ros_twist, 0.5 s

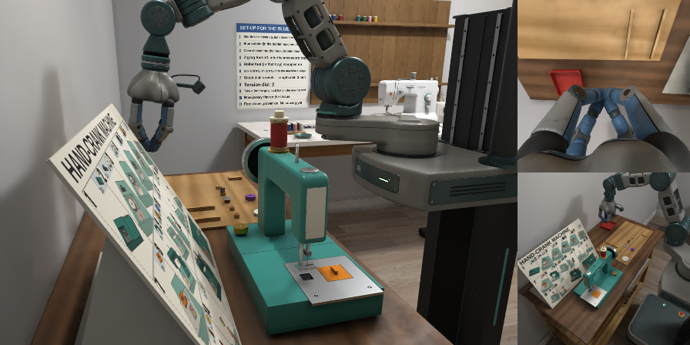R 656 -93 160, 13 -5 -99, 70 71 6, 3, tips 0 -10 158, 10 0 159, 0 12 158, -11 0 158. Base. Camera 657 812 324, -26 -93 -26, -96 27 0

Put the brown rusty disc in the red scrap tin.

twist: {linear: {x: 0.075, y: -0.212, z: -0.073}, angular: {x: -0.03, y: -0.06, z: -0.01}}
gripper: {position: 0.000}
thumb: {thumb_x: 0.000, thumb_y: 0.000, thumb_z: 0.000}
index: {index_x: 0.000, index_y: 0.000, index_z: 0.000}
middle: {middle_x: 0.000, middle_y: 0.000, middle_z: 0.000}
ring: {ring_x: 0.000, ring_y: 0.000, ring_z: 0.000}
cmd_vel: {linear: {x: 0.000, y: 0.000}, angular: {z: 0.000}}
